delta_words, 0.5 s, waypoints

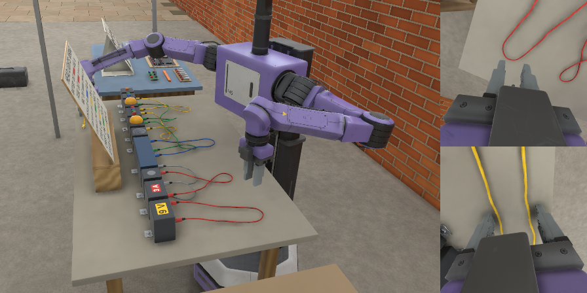R -577 757 1687, 0 100 0, -96 0 -28, 74. L 127 622 966, 0 100 0, -62 0 79, 30. Base. Camera 1569, 2 47 88, 100 -5 0

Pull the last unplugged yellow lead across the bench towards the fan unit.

R right 0 close 50 L right 0 B500500500
